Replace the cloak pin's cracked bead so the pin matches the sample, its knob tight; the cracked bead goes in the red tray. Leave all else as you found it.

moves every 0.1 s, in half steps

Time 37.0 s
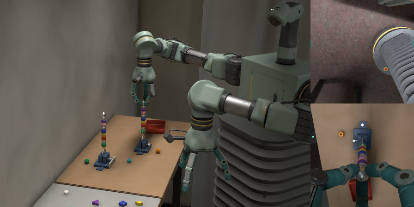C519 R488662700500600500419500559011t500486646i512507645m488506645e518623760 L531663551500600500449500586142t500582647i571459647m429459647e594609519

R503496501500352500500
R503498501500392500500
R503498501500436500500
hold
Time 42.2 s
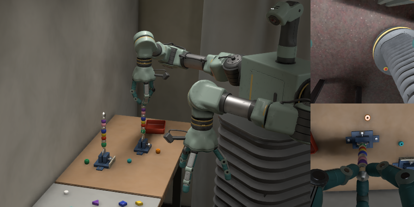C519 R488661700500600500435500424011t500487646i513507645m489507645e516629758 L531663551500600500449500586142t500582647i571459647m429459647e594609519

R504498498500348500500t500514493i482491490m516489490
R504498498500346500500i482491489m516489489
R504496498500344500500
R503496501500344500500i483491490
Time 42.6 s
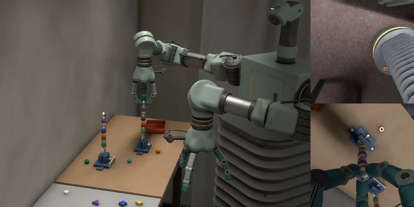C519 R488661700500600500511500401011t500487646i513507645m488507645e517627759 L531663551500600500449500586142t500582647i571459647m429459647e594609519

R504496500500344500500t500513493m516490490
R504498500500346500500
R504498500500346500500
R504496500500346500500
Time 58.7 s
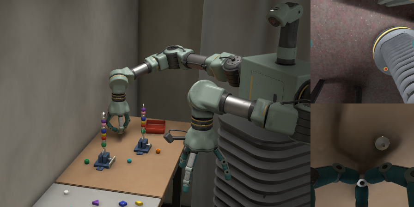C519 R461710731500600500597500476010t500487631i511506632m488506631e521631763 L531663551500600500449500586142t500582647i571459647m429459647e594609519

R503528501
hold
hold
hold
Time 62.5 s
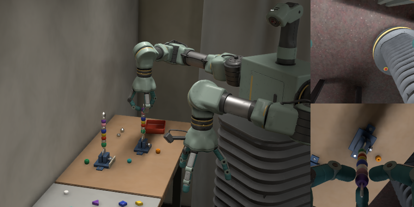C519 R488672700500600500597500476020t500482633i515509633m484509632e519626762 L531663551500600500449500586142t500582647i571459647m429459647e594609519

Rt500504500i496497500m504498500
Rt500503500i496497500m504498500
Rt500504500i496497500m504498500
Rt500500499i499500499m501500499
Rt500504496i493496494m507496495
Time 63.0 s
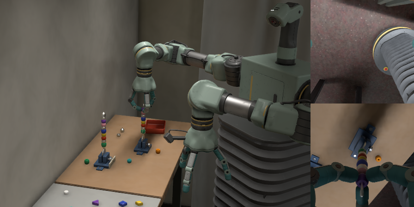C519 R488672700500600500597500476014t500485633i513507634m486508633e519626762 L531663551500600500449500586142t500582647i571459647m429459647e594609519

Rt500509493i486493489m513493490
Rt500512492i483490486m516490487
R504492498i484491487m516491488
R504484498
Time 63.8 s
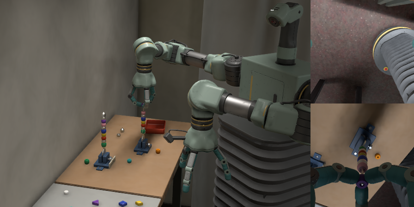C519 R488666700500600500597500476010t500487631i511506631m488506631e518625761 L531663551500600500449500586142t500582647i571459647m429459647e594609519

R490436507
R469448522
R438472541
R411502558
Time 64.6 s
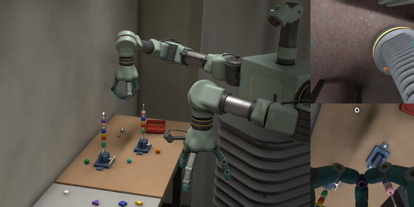C519 R468666712501600500597499476010t500487631i511506631m487506631e517625760 L531663551500600500449500586142t500582647i571459647m429459647e594609519

R440626540
R454636532
R467642523
R479644516
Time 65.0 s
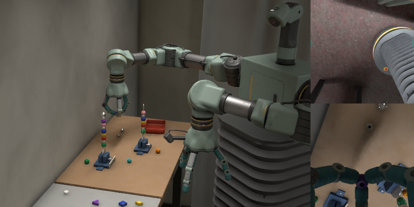C519 R459687718501600500597499476010t500487631i511506631m487506631e517630759 L531663551500600500449500586142t500582647i571459647m429459647e594609519

R489638508
R496626505
R501602502
R503576501e491522487
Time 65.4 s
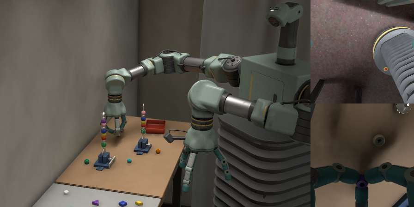C519 R458708719500600500597500476010t500487631i511506631m487506631e516635757 L531663551500600500449500586142t500582647i571459647m429459647e594609519

R503546501e493512490
R504524498
hold
hold
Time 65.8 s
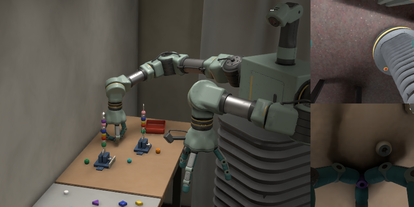C519 R458714719500600500597500476010t500487631i511506631m487506631e515637757 L531663551500600500449500586142t500582647i571459647m429459647e594609519

Ri484493488m516493488
hold
Rt500508495i488494491m512494491
R503496501500498500500t500502499i496498498m505498498
Rt500499500i501500500m499500500
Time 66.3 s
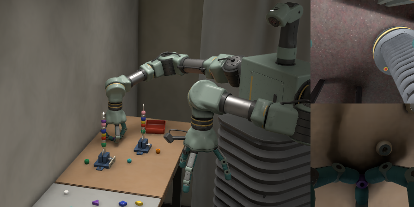C519 R458714719500600500597500477012t500486632i512506632m487507632e515636757 L531663551500600500449500586142t500582647i571459647m429459647e594609519

Rt500498500i501501500m498501500
R502494499t500497499i502501499m498501499
R502480499500502500500t500496499i503502499m497502499
R502458499t500494500i506504500m495503500
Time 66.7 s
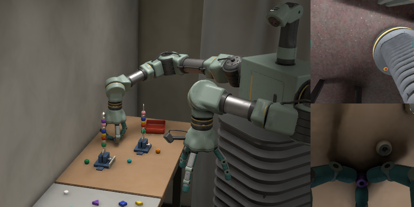C519 R458713719500600500597500477019t500482631i515508631m484508631e515636757 L531663551500600500449500586142t500582647i571459647m429459647e594609519

R504422498t500495501m496503501
R504392498i503502501
R507370496t500499501
R512362493
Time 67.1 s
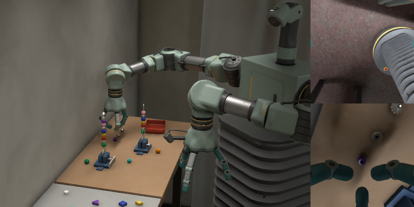C519 R458697719500600500597500476027t500478632i519510632m481511632e516632758 L531663551500600500449500586142t500582647i571459647m429459647e594609519

R523360488m500500501
R533362482
R543366474
R555370468
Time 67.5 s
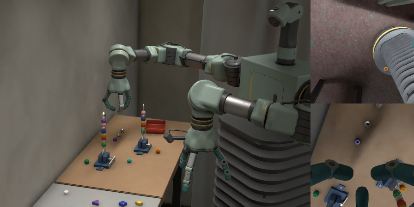C519 R462676716500600500597500476027t500478632i519510632m481511633e518627760 L531663551500600500449500586142t500582647i571459647m429459647e594609519

R567380459
R579390453
R592412443
R602438436
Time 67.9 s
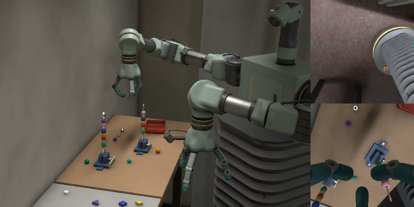C519 R474660709499600500597501476027t500478632i519510632m481511633e518624760 L531663551500600500449500586142t500582647i571459647m429459647e594609519

R603482437
R592524443
R566566462
R537588480
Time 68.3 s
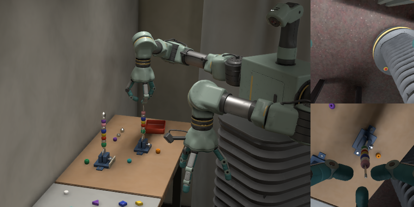C519 R486662701499600500597501476027t500478632i519510632m481511633e518624760 L531663551500600500449500586142t500582647i571459647m429459647e594609519

R516586491
R505568497
R504540498
hold
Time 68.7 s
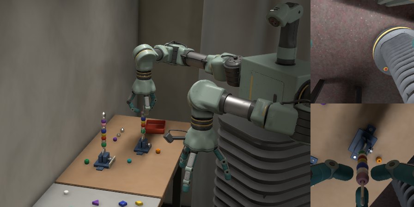C519 R488675700500600500597500476027t500478632i519510632m481511633e520627762 L531663551500600500449500586142t500582647i571459647m429459647e594609519

hold
R503500501
R503498501
hold
Rt500505501i496498501m505498500
hold
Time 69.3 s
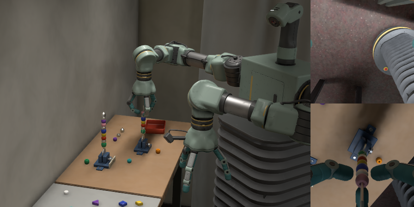C519 R488675700500600500597500476026t500479633i518510632m482510633e520627762 L531663551500600500449500586142t500582647i571459647m429459647e594609519

Rt500505500i496498500m505497500
Rt500504500i495497500m505497500
Rt500504500i495497500m505497500
Rt500504500i495497500m502499500
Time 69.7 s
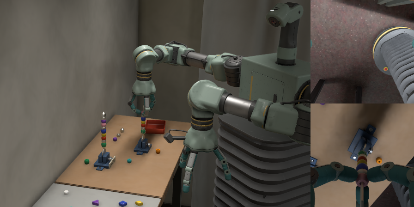C519 R488675700500600500597500476014t500485634i513507634m487508634e520627762 L531663551500600500449500586142t500582647i571459647m429459647e594609519

Rt500502498i496498497m504498497
Rt500506494i490494491m511494491
Rt500511491i484491486m517490486
Rt500512491i484491486m517490485
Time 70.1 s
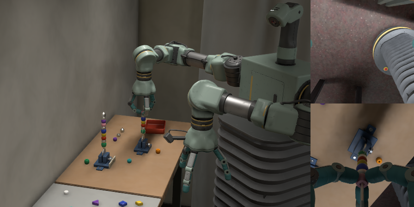C519 R488675700500600500597500476011t500486632i512506632m488507632e520627762 L531663551500600500449500586142t500582647i571459647m429459647e594609519

R502490499t500511493m517491487
R502476499
R502456499i484492488
R502432499
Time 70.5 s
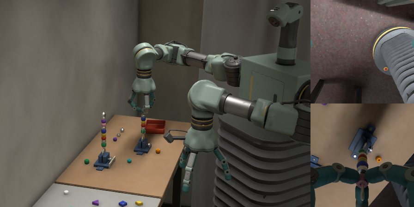C519 R488673700500600500597500476010t500487631i512506631m488506632e519626761 L531663551500600500449500586142t500582647i571459647m429459647e594609519

R504420500
R504416500
R490428503
R464446508
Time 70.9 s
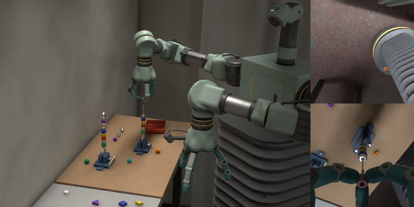C519 R487660700500600500597500476010t500487631i512506631m488506632e518625760 L531663551500600500449500586142t500582647i571459647m429459647e594609519

R428474514
R400504520
R387538523
R390570523
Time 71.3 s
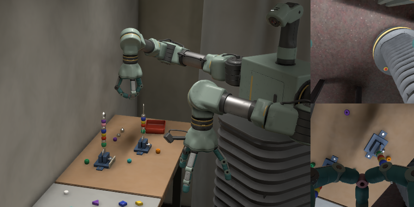C519 R474660702500600499597499476010t500487631i512506631m488506632e514624756 L531663551500600500449500586142t500582647i571459647m429459647e594609519

R404598520
R419618519e482532480
R435630515
R451636511
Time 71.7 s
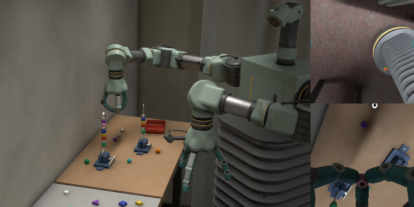C519 R459679706501600500597499476010t500487631i512506631m488506632e511629753 L531663551500600500449500586142t500582647i571459647m429459647e594609519

R465640507
R480644504
R490638503t500510493i483493488
R496624502
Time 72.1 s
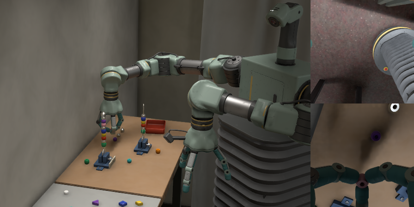C519 R455701707501600500597499476010t500487631i512506631m488506632e510636751 L531663551500600500449500586142t500582647i571459647m429459647e594609519

R501598502
R502572499
R504544498
R504522498
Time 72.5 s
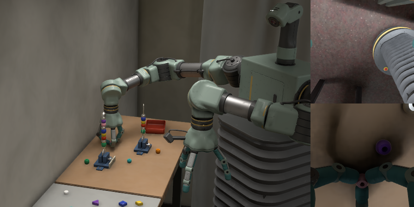C519 R455713707500600500597500476010t500487631i512506631m488506632e510642750 L531663551500600500449500586142t500582647i571459647m429459647e594609519

hold
hold
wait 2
R503496501500498500500t500505497i491496494m509496494
R503496501500496500500t500500501i499500500m501500500
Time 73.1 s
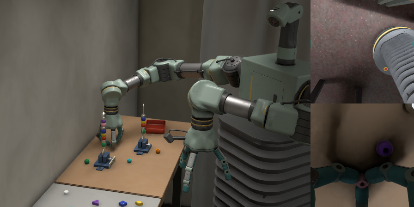C519 R455714707500600500597500476011t500487631i512506632m488506632e510642750 L531663551500600500449500586142t500582647i571459647m429459647e594609519

R503496501500498500500t500498500i501501500m499501500
R503494501t500497500i502501500m498501500
R503480501500502500500t500496499i503501499m498501499
R502458499t500494500i505503500m495503500
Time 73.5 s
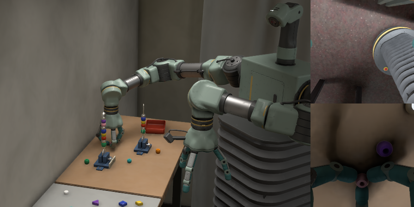C519 R455714707500600500597500477016t500484632i514508632m486508632e510642750 L531663551500600500449500586142t500582647i571459647m429459647e594609519

R502422499501502502500i505503500m495503500
R504392498
R508368498
R516360496i501501501
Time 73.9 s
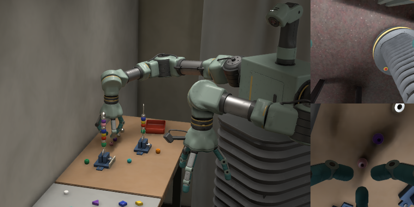C519 R455700707499600500597501476027t500479632i519510632m481510632e510637751 L531663551500600500449500586142t500582647i571459647m429459647e594609519

R525356496
R536360494
R549364489
R563370486
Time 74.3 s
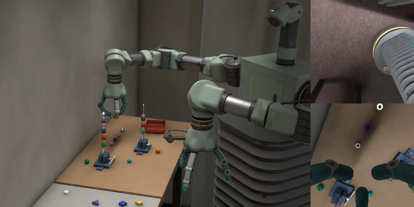C519 R459678706499600500597501476028t500478632i519511633m481511632e511630753 L531663551500600500449500586142t500582647i571459647m429459647e594609519

R578378485
R592390482
R608414477
R619444476
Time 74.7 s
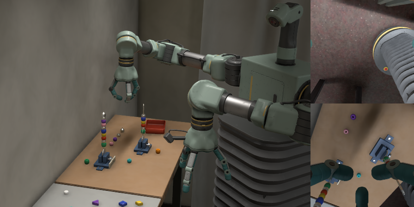C519 R472661703499600500597501476028t500478632i519511633m481511632e514624756 L531663551500600500449500586142t500582647i571459647m429459647e594609519

R610496477
R591546483
R558588489
R531604494
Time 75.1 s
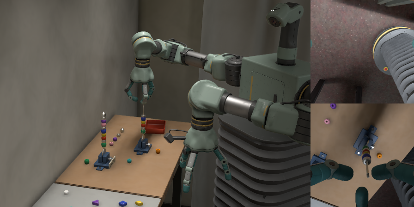C519 R486664700499600501597501476028t500478632i519511633m481511632e518625760 L532663551500600500449500586142t500582647i571459647m429459647e594609519

R514594497
R506572499
R504542498
R504518498
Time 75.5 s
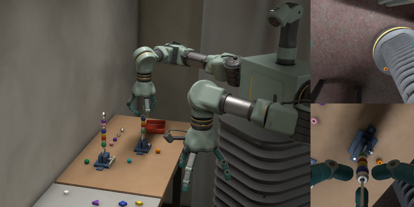C519 R488677700500600500597500476028t500478632i519511633m481511632e520627762 L531663551500600500449500586142t500582647i571459647m429459647e594609519

hold
hold
hold
Rt500505501i495497500m504498501
hold
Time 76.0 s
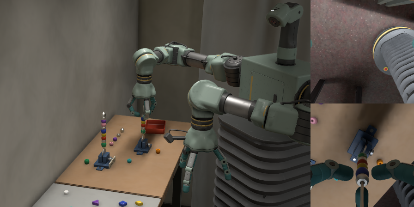C519 R488678700500600500597500476026t500479632i519511633m481510632e520627762 L531663551500600500449500586142t500582647i571459647m429459647e594609519

Rm504498500
Rt500504500i495497500m505497500
Rt500504500i495497500m505497500
Rt500504500i495497500m505498500
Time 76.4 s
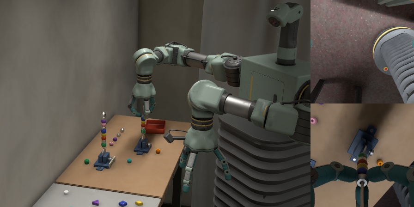C519 R488678700500600500597500476015t500484633i514508633m486508633e520627762 L531663551500600500449500586142t500582647i571459647m429459647e594609519

Rt500501498i497498497m503498497
Rt500506495i490495492m510495492
Rt500511491i484491486m516491486
Rt500512491i483491486m517491486
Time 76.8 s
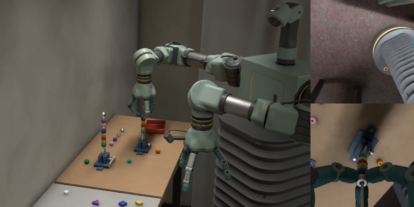C519 R488678700500600500597500476011t500486632i512506632m488506632e520627762 L531663551500600500449500586142t500582647i571459647m429459647e594609519

R503488501t500511493
R503472501m516492488
R502444499
R504416498
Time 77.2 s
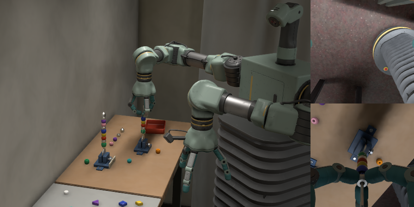C519 R488675700500600500597500476010t500487631i511506632m488506631e520627762 L531663551500600500449500586142t500582647i571459647m429459647e594609519

R504402498
R504406498
R492422507
R474442514
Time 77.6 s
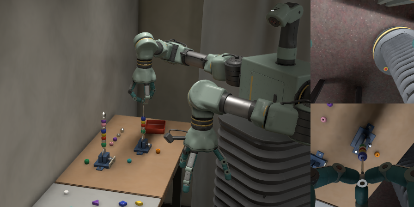C519 R488661700499600500597501476010t500487631i512506632m488506631e517625760 L531663551500600500449500586142t500582647i571459647m429459647e594609519

R449476528
R429516536
R422556540
R428590539
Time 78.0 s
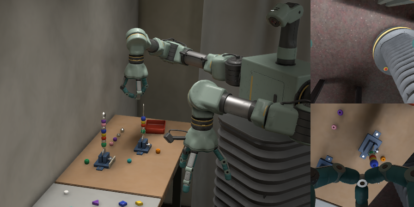C519 R478661705500600500597500476010t500487631i512506632m488506631e517625759 L531663551500600500449500586142t500582647i571459647m429459647e594609519

R442610532500500500500
R454622525
R467628518
R477632512
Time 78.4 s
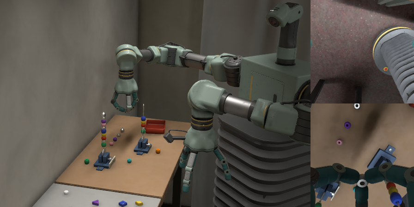C519 R470677709501600500597499476010t500487631i512506632m488506631e518628760 L531663551500600500449500586142t500582647i571459647m429459647e594609519

R486634508
R493634504
R496624502
R501608502e492526489
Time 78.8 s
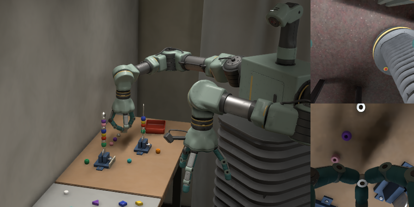C519 R467701710501600500597499476010t500487631i512506632m488506631e517633759 L531663551500600500449500586142t500582647i571459647m429459647e594609519

R503584501
R503562501
R504540498
hold
